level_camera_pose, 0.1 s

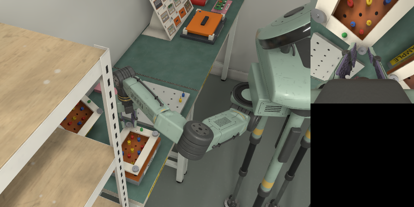R -116 1014 908, 0 100 0, -95 0 -30, 32. Base. Camera 1094, 0 71 71, 100 0 0
R471753477500600500405500470032 B500500500

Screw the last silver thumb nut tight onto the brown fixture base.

R471753477500600500405500470015
